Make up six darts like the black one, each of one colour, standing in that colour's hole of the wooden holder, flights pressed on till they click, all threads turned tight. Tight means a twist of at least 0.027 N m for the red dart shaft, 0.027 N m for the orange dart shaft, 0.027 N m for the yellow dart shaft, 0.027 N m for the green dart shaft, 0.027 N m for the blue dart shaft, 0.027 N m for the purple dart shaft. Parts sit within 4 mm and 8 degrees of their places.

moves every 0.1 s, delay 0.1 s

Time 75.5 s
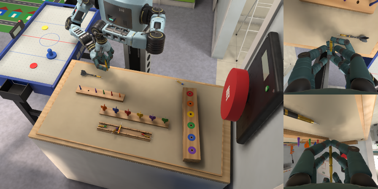C554 R447761497556551435577495564000t519494631i519507631m481510631r481489631e380755596 L449740498502600502400502510014t518515631i519485631m481484631r481515631e519686471

Lt500494500i500505500m500505500r500495500
Lt500494500i500505500m500505500r500495500
Lt500499500i500501500r500495500
Lm500505500r500495500
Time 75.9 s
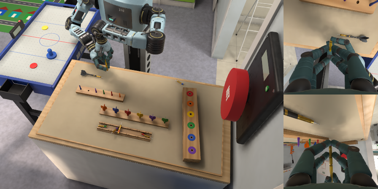C554 R447761497556551435577495564000t519494631i519507631m481510631r481489631e380755596 L449740498502600502400502510003t518508632i519489632m481490631r481509631e519686471

Lt500495498i500506498m500503499r500497499
Lt500488495i500515494m500511495r500489494
Lt500484492i500522489m500518490r500482489
Lt500483492i500525487m500520488r500480488
